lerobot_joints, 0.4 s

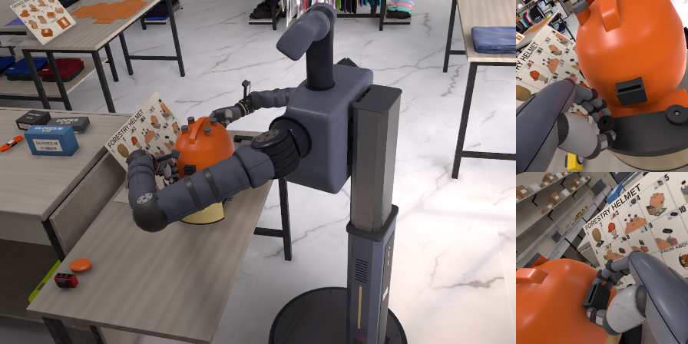R joints 36 47 -46 77 144 -49 -10, 563 -163 223, -27 95 -18, 96 27 1, 29, tips 16 24 124, 25 68 125, 6 68 125, -10 43 56, -22 42 51. L joints 71 54 -84 98 105 -42 -22, 530 138 198, -10 -24 -97, -56 82 -15, 18, tips 17 -31 124, 24 -65 125, 7 -62 125, -9 -41 58, -21 -40 53. Torso joints 736. Base. Camera -478 1104 1163, 46 -67 -58, -86 -51 -9
{"right_j1.pos": 36.2, "right_j2.pos": 47.5, "right_j3.pos": -46.0, "right_j4.pos": 77.3, "right_j5.pos": 143.9, "right_j6.pos": -49.3, "right_j7.pos": -9.9, "right_grip.pos": 31, "right_thumb_x.pos": 15.6, "right_thumb_y.pos": 23.7, "right_thumb_z.pos": 124.1, "right_index_x.pos": 25.2, "right_index_y.pos": 67.9, "right_index_z.pos": 125.5, "right_middle_x.pos": 5.9, "right_middle_y.pos": 68.2, "right_middle_z.pos": 125.2, "right_ring_x.pos": -10.5, "right_ring_y.pos": 43.1, "right_ring_z.pos": 56.2, "right_little_x.pos": -21.9, "right_little_y.pos": 41.9, "right_little_z.pos": 50.6, "left_j1.pos": 71.2, "left_j2.pos": 53.6, "left_j3.pos": -83.5, "left_j4.pos": 97.8, "left_j5.pos": 105.4, "left_j6.pos": -42.3, "left_j7.pos": -21.8, "left_grip.pos": 19, "left_thumb_x.pos": 16.6, "left_thumb_y.pos": -30.7, "left_thumb_z.pos": 123.8, "left_index_x.pos": 23.8, "left_index_y.pos": -64.7, "left_index_z.pos": 125.1, "left_middle_x.pos": 6.6, "left_middle_y.pos": -62.3, "left_middle_z.pos": 124.7, "left_ring_x.pos": -9.5, "left_ring_y.pos": -40.7, "left_ring_z.pos": 57.8, "left_little_x.pos": -21.1, "left_little_y.pos": -40.0, "left_little_z.pos": 52.5, "t1.pos": 735.9, "forward.pos": 0.0, "left.pos": 0.0, "turn_left.pos": 0.0}

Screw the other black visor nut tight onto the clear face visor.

{"right_j1.pos": 36.1, "right_j2.pos": 47.6, "right_j3.pos": -45.9, "right_j4.pos": 77.6, "right_j5.pos": 143.9, "right_j6.pos": -49.2, "right_j7.pos": -9.9, "right_grip.pos": 15, "right_thumb_x.pos": 20.9, "right_thumb_y.pos": 67.4, "right_thumb_z.pos": 103.3, "right_index_x.pos": 20.9, "right_index_y.pos": 43.1, "right_index_z.pos": 116.4, "right_middle_x.pos": 5.1, "right_middle_y.pos": 46.8, "right_middle_z.pos": 115.9, "right_ring_x.pos": -10.7, "right_ring_y.pos": 43.3, "right_ring_z.pos": 56.1, "right_little_x.pos": -21.5, "right_little_y.pos": 41.9, "right_little_z.pos": 50.6, "left_j1.pos": 69.0, "left_j2.pos": 41.5, "left_j3.pos": -75.1, "left_j4.pos": 77.3, "left_j5.pos": 120.4, "left_j6.pos": -71.6, "left_j7.pos": -59.6, "left_grip.pos": 4, "left_thumb_x.pos": 16.4, "left_thumb_y.pos": -33.3, "left_thumb_z.pos": 123.3, "left_index_x.pos": 23.7, "left_index_y.pos": -63.8, "left_index_z.pos": 124.6, "left_middle_x.pos": 7.0, "left_middle_y.pos": -61.1, "left_middle_z.pos": 124.3, "left_ring_x.pos": -9.5, "left_ring_y.pos": -41.2, "left_ring_z.pos": 57.3, "left_little_x.pos": -20.9, "left_little_y.pos": -40.4, "left_little_z.pos": 52.0, "t1.pos": 736.3, "forward.pos": 0.0, "left.pos": 0.0, "turn_left.pos": 0.0}
